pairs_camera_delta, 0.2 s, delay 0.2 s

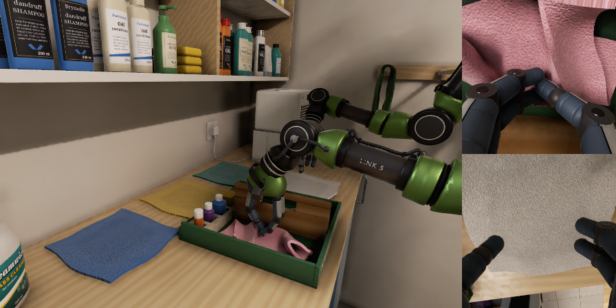R 270 42 991, -3 96 27, 57 -20 79, 71, tips 0 -45 145, 12 44 147, -12 43 146. L 76 171 646, -3 96 28, -88 -15 44, 0, tips 0 5 145, 12 -4 146, -12 -4 146. Base. Camera 386, 2 -96 -27

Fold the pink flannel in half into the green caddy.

R: position x=+0 y=+0 z=+0 grip=+1 thumb thumb_x=+0 thumb_y=+0 thumb_z=+0 index index_x=+0 index_y=+0 index_z=+0 middle middle_x=+0 middle_y=+0 middle_z=+0 | L: position x=+4 y=+6 z=+10 rotation rx=+0.3 ry=-0.3 rz=-0.2 thumb thumb_x=+0 thumb_y=-13 thumb_z=-5 index index_x=+0 index_y=+10 index_z=-4 middle middle_x=+0 middle_y=+11 middle_z=-4
